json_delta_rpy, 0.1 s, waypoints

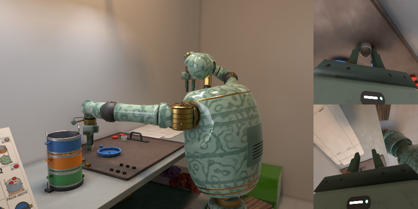R 464 -354 308, -1 0 -100, -100 -1 1, 36. L 673 289 28, 0 1 -100, 65 -76 -1, 34. Base. Camera -521 1127 462, 65 -75 -14, -76 -65 1

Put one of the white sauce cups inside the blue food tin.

{"right": {"position": {"x": 0.2, "y": 0.4, "z": -0.6}}, "left": {"position": {"x": -11.5, "y": 7.6, "z": 48.4}, "rotation": {"roll": 0.0, "pitch": -0.2, "yaw": -0.4}, "grip": 0.30}, "base": {"forward": 0.0, "left": -0.3, "turn_left": 0.0}}
